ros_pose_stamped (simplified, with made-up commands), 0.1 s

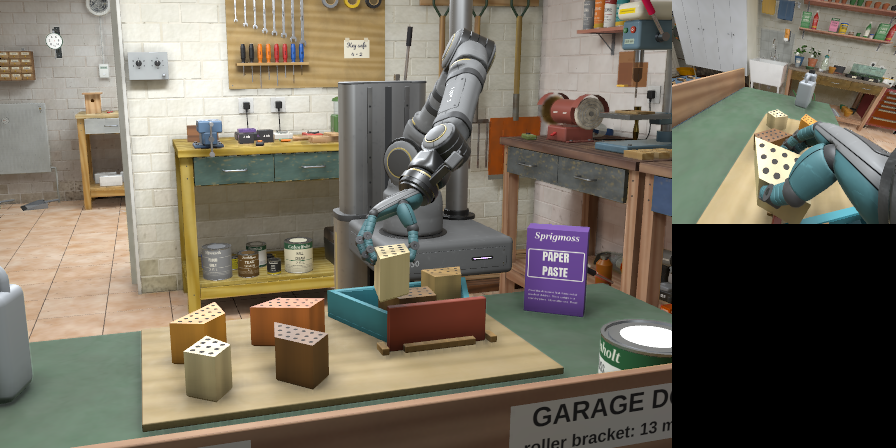R 526 -211 1012, 56 -11 -82, -19 -98 0, 43, tips 12 11 104, 18 67 105, 3 67 105. Base. Camera 1501 -549 1286, -95 25 -21, 25 97 -1
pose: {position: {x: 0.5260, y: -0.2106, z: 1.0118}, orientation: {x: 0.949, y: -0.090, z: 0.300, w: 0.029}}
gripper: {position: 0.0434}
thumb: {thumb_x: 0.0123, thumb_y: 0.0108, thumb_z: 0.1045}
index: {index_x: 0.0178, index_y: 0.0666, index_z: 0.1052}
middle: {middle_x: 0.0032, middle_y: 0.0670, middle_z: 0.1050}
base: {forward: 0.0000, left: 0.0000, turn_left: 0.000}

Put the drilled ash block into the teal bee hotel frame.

pose: {position: {x: 0.5070, y: -0.2096, z: 1.0116}, orientation: {x: 0.953, y: 0.014, z: 0.302, w: -0.003}}
gripper: {position: 0.0284}
thumb: {thumb_x: 0.0153, thumb_y: 0.0328, thumb_z: 0.1005}
index: {index_x: 0.0175, index_y: 0.0531, index_z: 0.1032}
middle: {middle_x: 0.0034, middle_y: 0.0585, middle_z: 0.1032}
